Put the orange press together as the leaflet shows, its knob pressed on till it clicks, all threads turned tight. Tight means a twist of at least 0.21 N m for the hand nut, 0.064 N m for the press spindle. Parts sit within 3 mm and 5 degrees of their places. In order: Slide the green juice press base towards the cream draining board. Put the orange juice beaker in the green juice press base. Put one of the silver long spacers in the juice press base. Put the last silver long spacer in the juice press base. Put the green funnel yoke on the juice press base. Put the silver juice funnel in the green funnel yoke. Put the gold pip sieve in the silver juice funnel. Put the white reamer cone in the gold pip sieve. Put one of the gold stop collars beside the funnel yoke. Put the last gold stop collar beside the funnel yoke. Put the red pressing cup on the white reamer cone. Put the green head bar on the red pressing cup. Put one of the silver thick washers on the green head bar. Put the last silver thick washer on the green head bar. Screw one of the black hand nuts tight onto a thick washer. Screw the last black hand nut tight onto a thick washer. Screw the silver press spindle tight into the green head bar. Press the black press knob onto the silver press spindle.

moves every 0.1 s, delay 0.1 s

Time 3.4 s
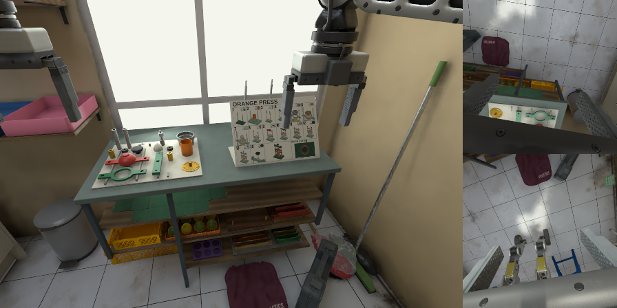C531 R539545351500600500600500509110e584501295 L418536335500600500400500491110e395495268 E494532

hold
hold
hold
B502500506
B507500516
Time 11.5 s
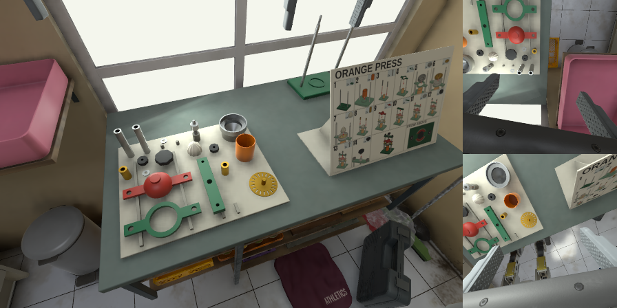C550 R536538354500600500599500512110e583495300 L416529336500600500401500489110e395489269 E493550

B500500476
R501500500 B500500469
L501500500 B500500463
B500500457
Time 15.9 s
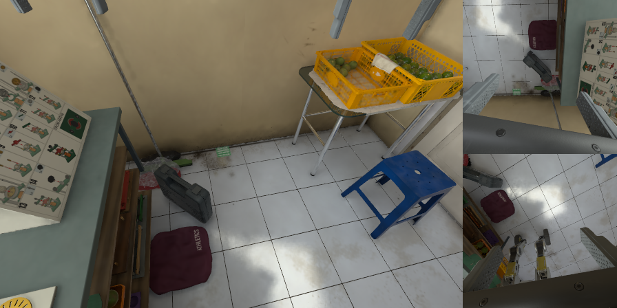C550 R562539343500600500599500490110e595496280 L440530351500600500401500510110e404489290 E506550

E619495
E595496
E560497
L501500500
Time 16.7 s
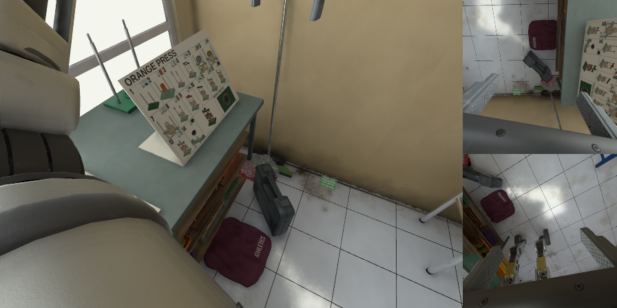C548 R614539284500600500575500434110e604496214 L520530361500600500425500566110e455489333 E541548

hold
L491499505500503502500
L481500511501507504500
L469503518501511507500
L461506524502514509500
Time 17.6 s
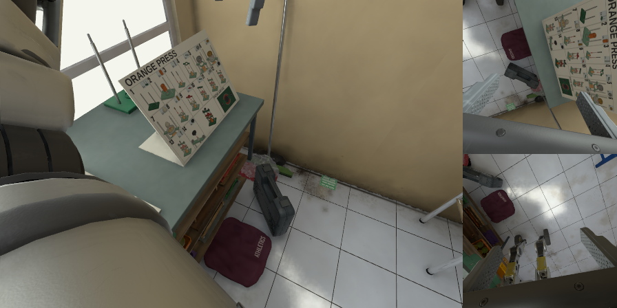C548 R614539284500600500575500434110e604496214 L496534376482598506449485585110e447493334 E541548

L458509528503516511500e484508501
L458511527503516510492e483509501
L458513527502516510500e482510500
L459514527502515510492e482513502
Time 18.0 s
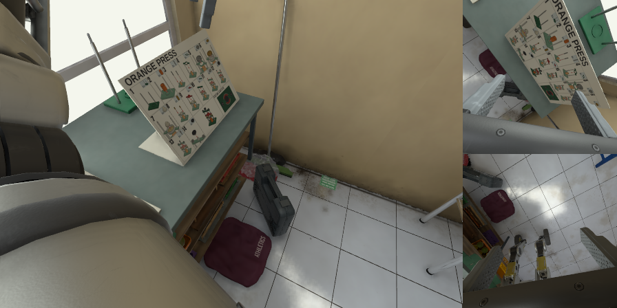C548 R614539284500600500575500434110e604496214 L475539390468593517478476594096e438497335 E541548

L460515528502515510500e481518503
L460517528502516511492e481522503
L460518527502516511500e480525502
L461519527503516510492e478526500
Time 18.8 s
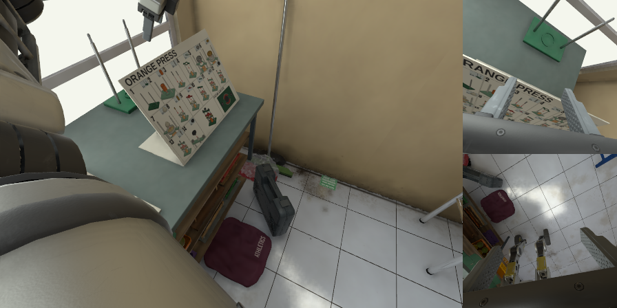C548 R614539284500600500575500434110e604496214 L443555413456581539528471592065e423515335 E541548

L463524526503516510500e484519494
L463523525502516510493e485518493
L463521523502516510500
L463518521502516510497
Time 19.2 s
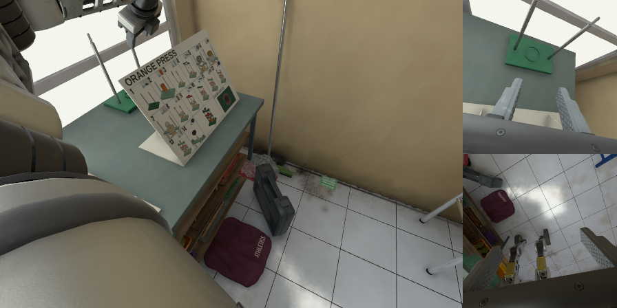C548 R614539284500600500575500434110e604496213 L426565424455572552553475581050e416524333 E541548

R500500499 L464514518502516510500
L465511514503516510500
L465505511503515510500
L464500507502515510500
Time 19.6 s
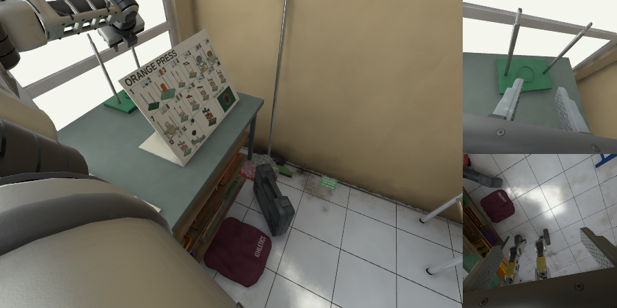C548 R614539284500600500575500434110e604496213 L408570432459562566576483563047e408530327 E541548

L464493502502516510500
L465487498502516510500
L468480493502515509500
L471476489502513508500
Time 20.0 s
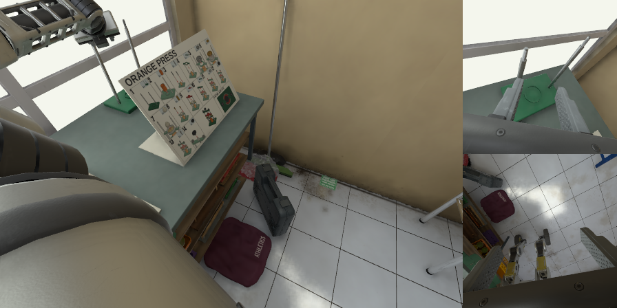C548 R614539284500600500575500434110e604496213 L393565431467555577590494543047e399536318 E541548

L478479489502510507500
L486484491501506505500
L494492495500503502500
hold
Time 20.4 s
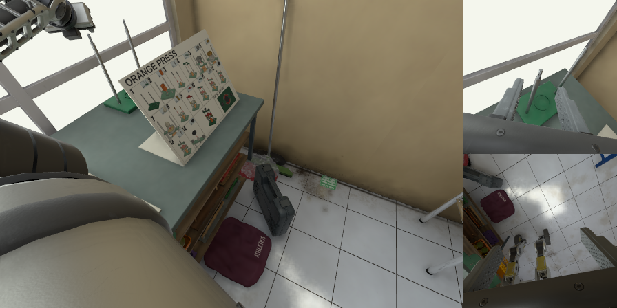C548 R614539284500600500575500434110e604496213 L386558427472551581594500533047e395539312 E541548

hold
L500500501
hold
hold
R500503500e500503500 L500503500e500505499
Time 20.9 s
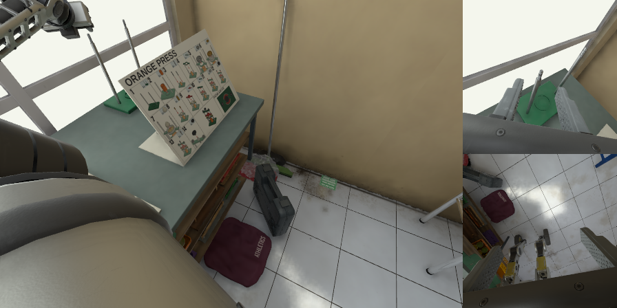C548 R614539284500600500575500434110e604496213 L386558427472552581594500533047e395539312 E541548

R500508500e500509500 L500508500e500510499
R500514500e500514500 L500514500e500515499
R500519500e500518500 L500519500e500518499
R500523500e501521500 L500523500e499520499
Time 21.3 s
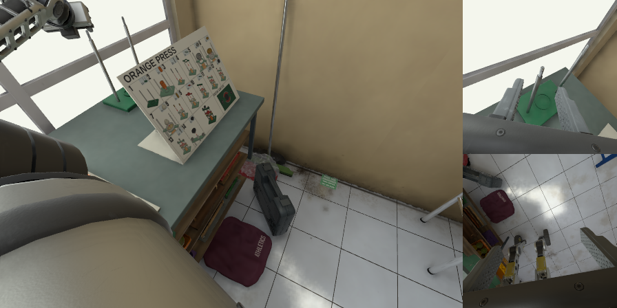C548 R614540284500600500575500434110e604497213 L386558427472552581594500533047e395540311 E541548

R500525500e501522500 L500525500e499520499
R500523500e501522500 L500524500e499521499
R500521500e500521500 L500521500e500521499
R500520500e500520500 L500520500e500521500
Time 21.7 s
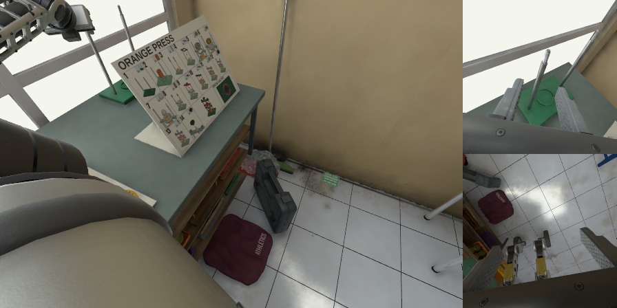C548 R614541284500600500575500434110e605497213 L386560427472552581594500533047e395539311 E541548

R500519500e500519500 L500519500e500520500
R500519500e500520500 L500519500e500519500
R500520500e500521500 L500520500e500520500
R500520500e500520500 L501520500e500521500
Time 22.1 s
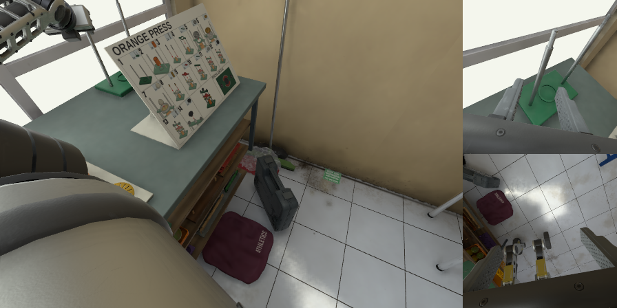C548 R614541284500600500575500434110e605497213 L386560427472552581594500533047e395539311 E541548

R500520500e500519500 L500519500e500520500
R500518500e500519500 L500518500e500519500
R500518500e500519500 L500519500e500519500
R500519500e500519500 L500519500e500519500
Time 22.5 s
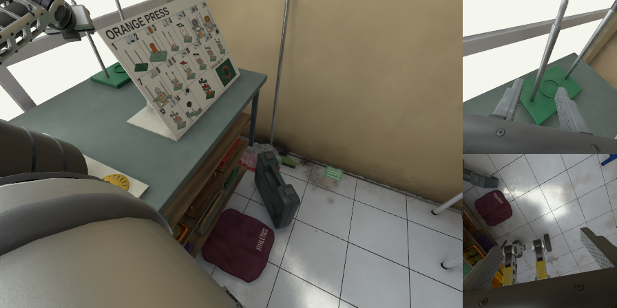C548 R614541284500600500575500434110e605497213 L386560427472552581594500533047e395540311 E541548

R500520500e500519500 L500519500e500519500
R500519500e500519500 L500519500e500519500
R500519500e500519500 L500519500e500519500
R500518500e499519500 L500518500e500519500
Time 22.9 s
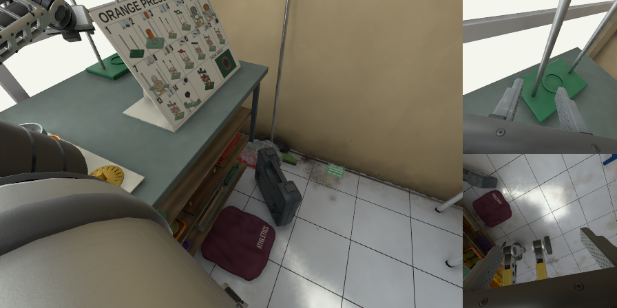C548 R614541284500600500575500434110e605498213 L386560427472552581594500533047e395541311 E541548

R500516500e499519501 L500516500e500520500
R500511500e498515501 L500512500e500518501
R500506500e499508501 L500506500e500510500
hold
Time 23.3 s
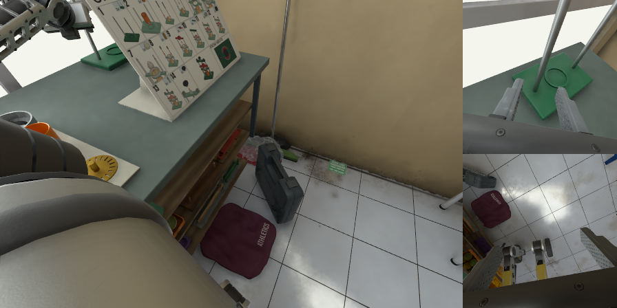C548 R614539284500600500575500434110e604496213 L386558427472552581594500533047e395539311 E541548

hold
hold
hold
L499500502
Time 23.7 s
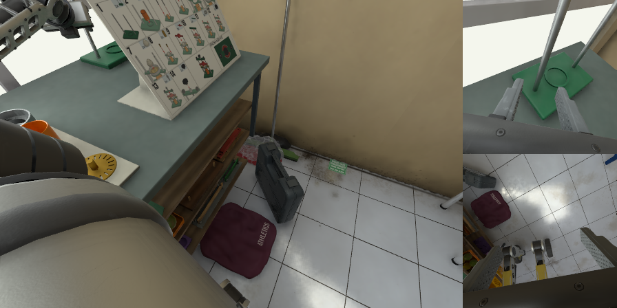C548 R614539284500600500575500434110e604496213 L386558427472552581594500533047e395539311 E541548

L497500510501500501500
L495499519502499501500
L493500525503498501500
L492501527503498501500
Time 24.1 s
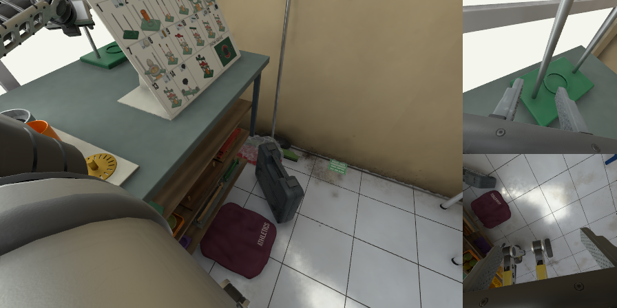C548 R614539284500600500575500434110e604496213 L385558433470550582594500534047e397537315 E541548

L492505525
L492507521
L493508517
L495507514
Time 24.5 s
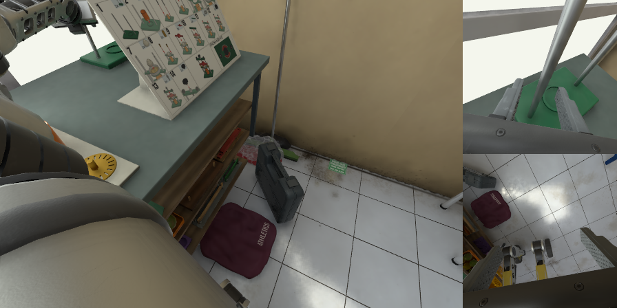C548 R614539284500600500575500434110e604496213 L381560443469548582594500535047e406531325 E541548

L497504508
hold
hold
L500501500501500500460
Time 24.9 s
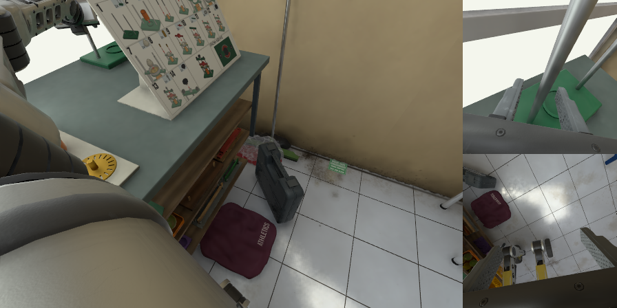C548 R614539284500600500575500434110e604496213 L380561446469548582594500535047e412530330 E541548

L500501500501500500460
L499500500500500500472
hold
hold
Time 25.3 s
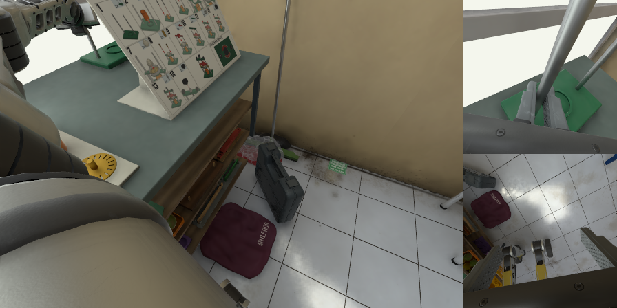C548 R614539284500600500575500434110e604496213 L380561446469547583594500535012e412530330 E541548

R500500501 L499500500
hold
hold
hold
L495500494500497500500
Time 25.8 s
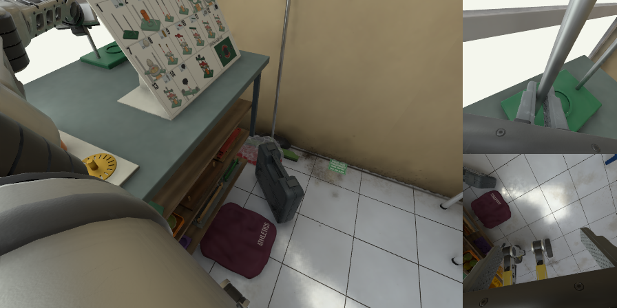C548 R614539284500600500575500434110e604496214 L380561446469547583594500535012e412530330 E541548

R500500499 L491500488500495500500
R500499499 L484500479499493500500
R500499498 L479500473499491500500
R499499498 L477500472499491500500
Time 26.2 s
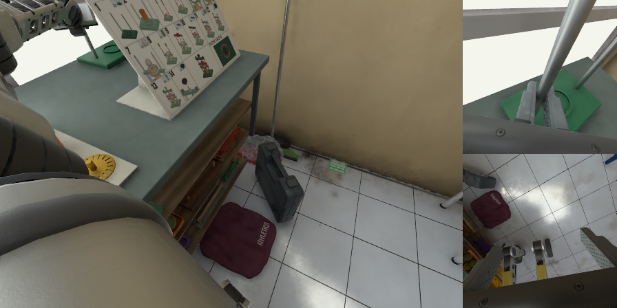C548 R614539284500600500575500434110e604496213 L378561442464546581591498541012e406531325 E541548

L478500474498492501500
L480500479
hold
hold
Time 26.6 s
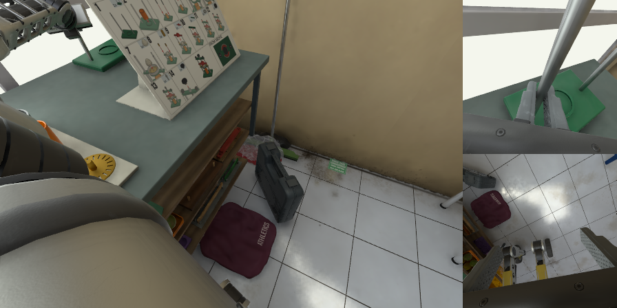C548 R614539284500600500575500434110e604496213 L376561438462547580590498544012e403533322 E541548

hold
L486499490500495500500
L485499488500493500500
L482499482500491500500
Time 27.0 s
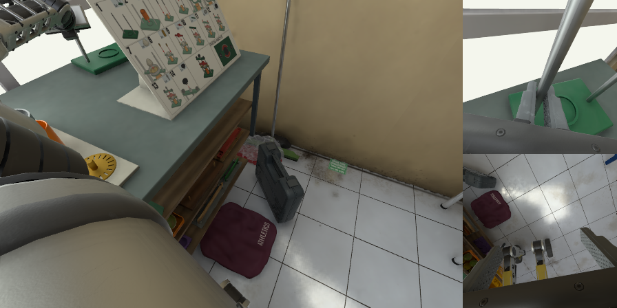C548 R614539284500600500575500434110e604496213 L374562436458547578588500547012e402533321 E541548

L478499476500488500500
R500499497 L472499466499483500500
R499499497 L467500458498481501500
L465499453497480502500
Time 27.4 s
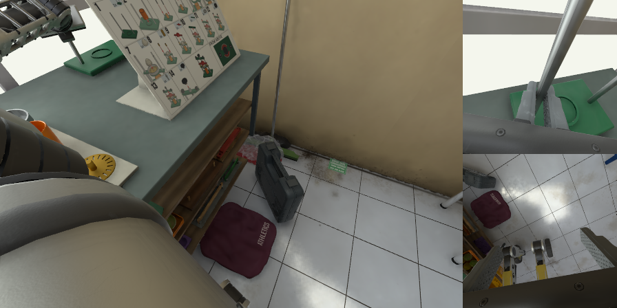C548 R614539284500600500575500434110e604496213 L370561429449546572580497559012e400534318 E541548

L465499452497479502500
R500499498 L467499452498479502500
L468498452498479501500e491509485
L469497452498480501500e492511484
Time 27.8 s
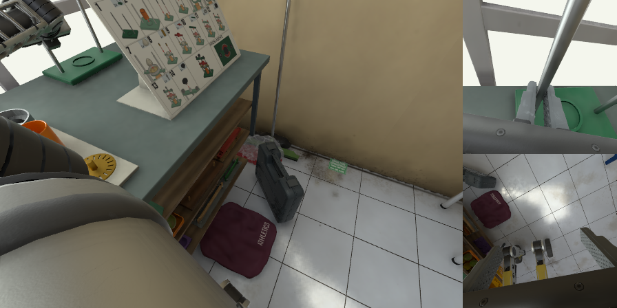C548 R614539284500600500575500434110e604496213 L361562414433547558565498576012e395537311 E541548

L471496452500482502500
R500499497 L474496454500484502500
L476495455501485501500
L477494454501485501500
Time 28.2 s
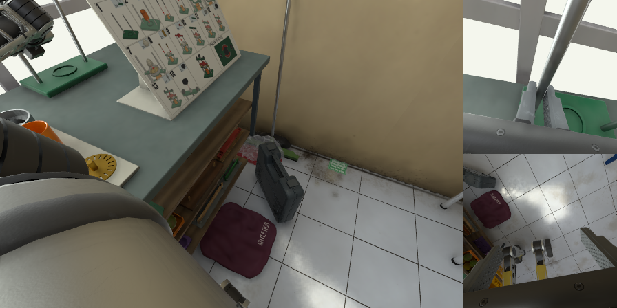C548 R614540284500600500575500434110e604496213 L353563398423549541547500588012e392541304 E541548

L477493453501486501500
L479493454501487501500e492508476
L479493454500488502500e493509476
L481492456501490502500e494510475
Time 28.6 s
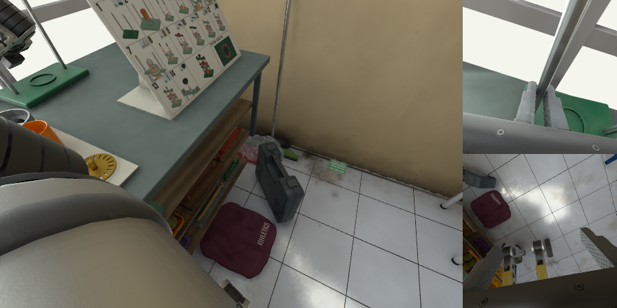C548 R614539284500600500575500434110e604496213 L346563383418549528533500594012e388543296 E541548

L481492454501490502500
R501500497 L481492454501491502500
L482491456501493502500
L483491459501494502500e497506472
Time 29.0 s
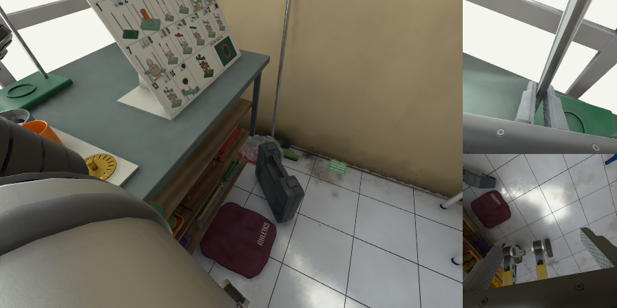C548 R614539284500600500575500434110e604496213 L340564368416549522525500597012e386547285 E541548

L484491463501494502500
L488491471
L491490477
L494490484
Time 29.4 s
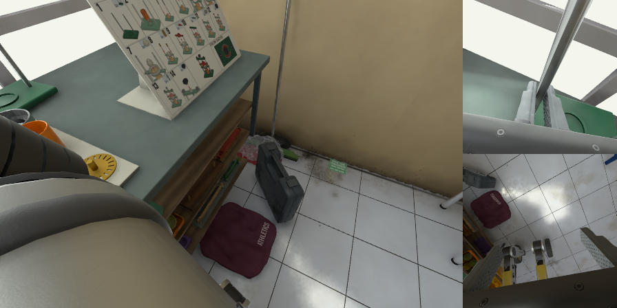C548 R614539284500600500575500434110e604496213 L335564357415549519521500598012e385548276 E541548

hold
hold
hold
L498490495501498502538
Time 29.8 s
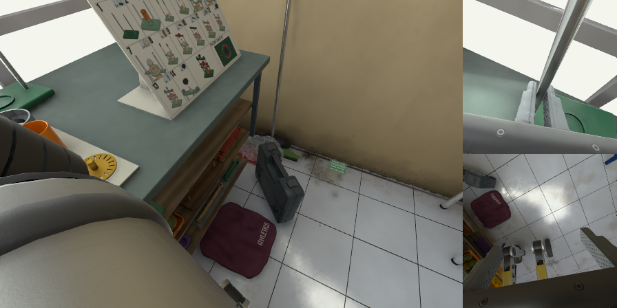C548 R614539284500600500575500434110e604496213 L334564355415549518521500598012e385549274 E541548

hold
hold
hold
L500501501
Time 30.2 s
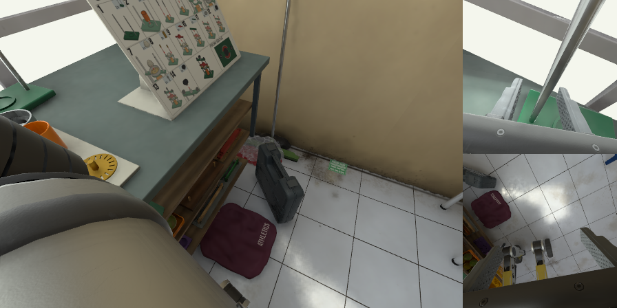C548 R614540284500600500575500434110e604496213 L333562354414548517519500598050e385548274 E541548

hold
hold
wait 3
L501500501
R499500501 B500500502
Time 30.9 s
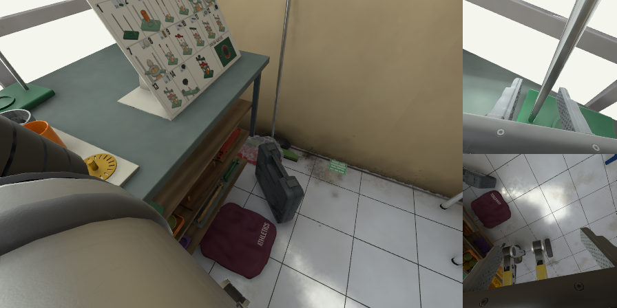C548 R614539284500600500575500434110e604496213 L333562354414548517519500598050e385548274 E541548

R499500502 L501500502 B500500504
R498500503500499500500 L501500502 B500500505
L503500503500501500500 B500500505
R499500502 L504500504 B500500506
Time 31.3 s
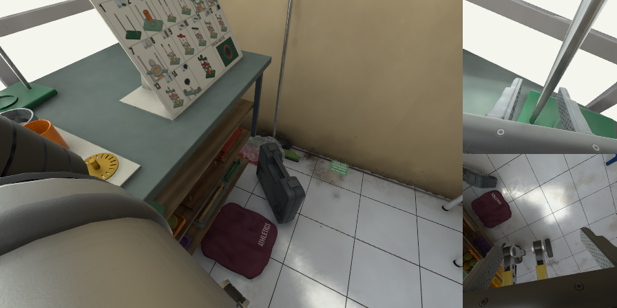C548 R613539285500600500575500434110e604496214 L334562355414548517519500598050e385548275 E541548

L505500506500501500500 B500500507
R499500502 L505500507500501500500 B500500508
R499499502 L506499507500501500500 B500500509
R499499502500499500500 L508500508500502500500e501503507 B500500510
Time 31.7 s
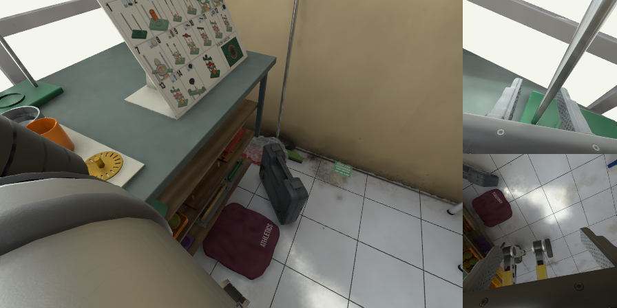C548 R613540285500600500575500434110e604496215 L336562358414548519521499598050e385548276 E541548

R499500502 L509500509500502500500 B500500511
R499500502 L509500510500502500500 B500500512
R499500502 L510500512500502500500 B500500513
L511500513500502500500 B500500513
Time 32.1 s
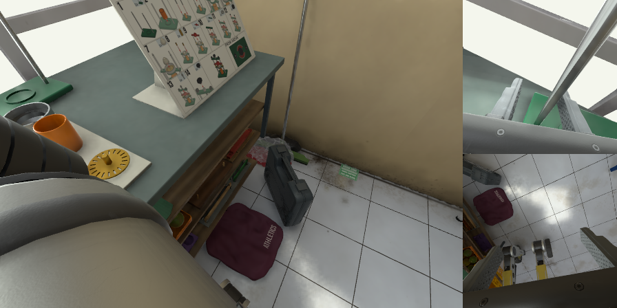C548 R613539286500600500576500435110e603496216 L340562361414547521523500597050e385548279 E541548

R500500502500499500500 L512500513500503500500 B500500514
L513500514500503500500 B500500515
R499500502 L514500514500503500500 B500500516
L514500515500503500500e502501511 B500500517
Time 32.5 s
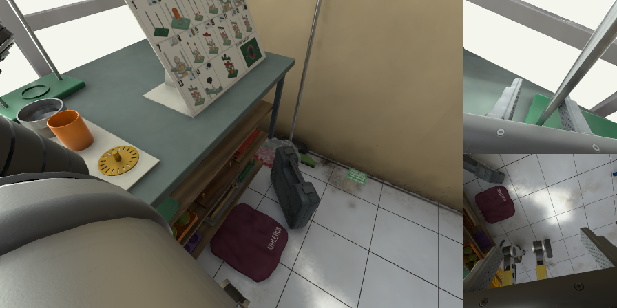C548 R613539287500600500577500436110e603496217 L345562367415547524527500596050e385547283 E541548

R499500501 L515500514500503500500e503502513 B500500517
R499499501 L515500514500502500500 B500500518
R498499501 L516500514500503500500 B500500519
R499500502500499500500 L516500514500503500500 B500500520
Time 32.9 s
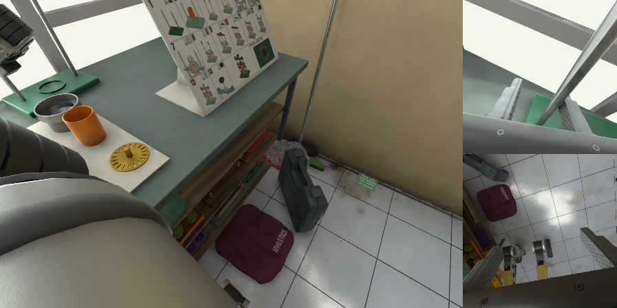C548 R612539288500600500577500436110e603496217 L352562374417547529532500595051e386546288 E541548

L516500514500502500500 B500500520
R499500500 L517500514500502500500 B500500521
R499499500 L517500514500503500500e504499513 B500500521
R499499501 L517500513500503500500e505500514 B500500522
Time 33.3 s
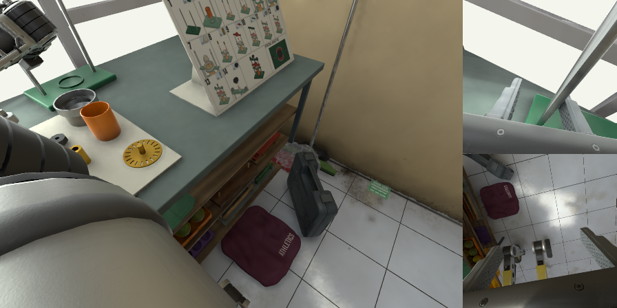C548 R612539288500600500577500436110e603496218 L362562382419547534538500592051e387544294 E541548

L518500513500502500500 B500500522
R499499500 L518500513500502500500 B500500523
L518500513500502500500 B499500523
R498500500 L518500512500502500500 B499500524
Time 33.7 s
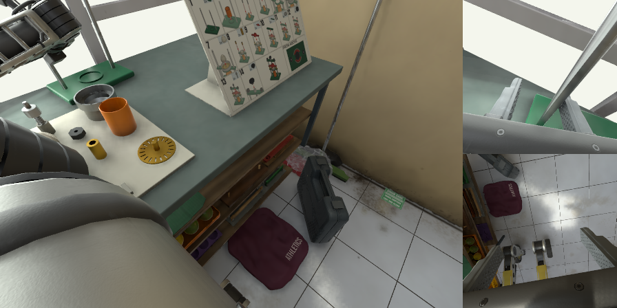C548 R612539289500600500577500436110e602496218 L372562391421547540545500589052e390542301 E541548

L518500512500502500500 B500500524
R499499500500499500500 L518500511500501500500 B500500524
L520501511500502499500 B500500524
L520500512500502500500 B500500525
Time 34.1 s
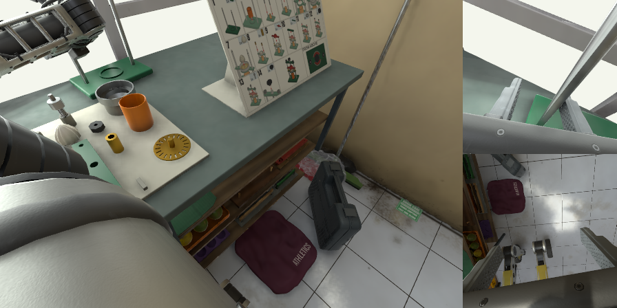C548 R611539289500600500577500437110e602496218 L384561399424547545551500586052e393539309 E541548

R498499499 L520500511500502500500 B500500525
L520500510500502500500 B500500525
L521500510500502500500 B500500525
L522501511500502500500 B500500525
